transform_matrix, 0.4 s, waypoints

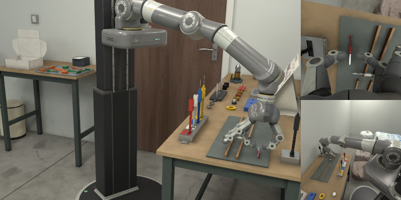R 813 107 24, 6 -13 -99, -78 -62 3, 19, tips 0 -22 158, 30 125 157, 0 20 160, -30 125 157. Base. Camera 1550 -913 556, -79 55 -28, 57 82 2
matrix: 0.620 -0.782 0.061 0.813 -0.773 -0.622 -0.127 0.107 0.137 0.031 -0.990 0.024; gripper: 0.019; thumb: 0.000 -0.022 0.158; index: 0.030 0.125 0.157; middle: 0.000 0.020 0.160; ring: -0.030 0.125 0.157
base: 0.000 0.000 0.000

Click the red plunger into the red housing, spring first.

matrix: 0.620 -0.782 0.064 0.812 -0.772 -0.623 -0.125 0.107 0.138 0.028 -0.990 0.008; thumb: 0.000 -0.021 0.157; index: 0.030 0.124 0.157; ring: -0.030 0.124 0.157
